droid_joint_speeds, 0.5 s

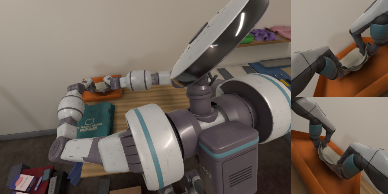R joints 95 1 -87 68 12 -58 76, 893 270 832, 36 6 -93, 91 20 36, 0, tips 21 45 153, 31 63 155, 4 60 153. L joints 67 46 -35 75 67 -37 -14, 924 403 834, 34 -12 -93, -88 32 -36, 0, tips 22 -46 155, 31 -64 155, 12 -66 157. Torso joints 435. Base. Camera -140 251 1660, 68 -19 -71, -33 -94 -6

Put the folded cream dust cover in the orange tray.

[-0.03, 0.00, 0.00, 0.03, 0.01, -0.04, -0.01, 1.00, 0.000, 0.003, -0.001, 0.000, 0.000, 0.000, 0.000, 0.000, 0.000, -0.06, 0.04, 0.00, 0.06, -0.03, -0.01, 0.06, 1.00, 0.000, 0.000, 0.000, 0.000, 0.000, 0.000, 0.000, 0.000, 0.000, 0.000, 0.000, 0.000, 0.000]
